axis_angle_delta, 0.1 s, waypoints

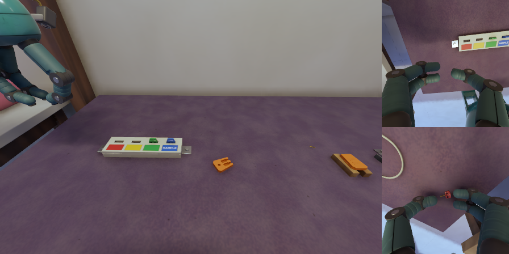R 284 -698 10, 0 1 -100, 62 -78 -1, 27, tips 0 -23 129, 12 22 131, -12 21 130. L 415 240 132, -1 0 -100, -18 -98 0, 18, tips 0 18 130, 12 -17 131, -12 -16 130. Base. Head 0 36. Camera 195 0 242, 81 0 -59, 0 -100 0

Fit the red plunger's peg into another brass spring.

right position: 0.0 0.0 -0.3; rotation: 0.00 -0.02 1.00 7.9; gripper: 2.8; thumb: 0.0 -0.1 0.0; index: 0.0 0.0 0.0; middle: 0.0 -0.1 0.0
left position: 0.0 0.0 0.0; gripper: 1.9; thumb: 0.0 0.1 0.0; index: 0.0 0.0 0.0; middle: 0.0 0.0 0.0
base: 0.0 0.0 0.0
head: -0.1 -0.1
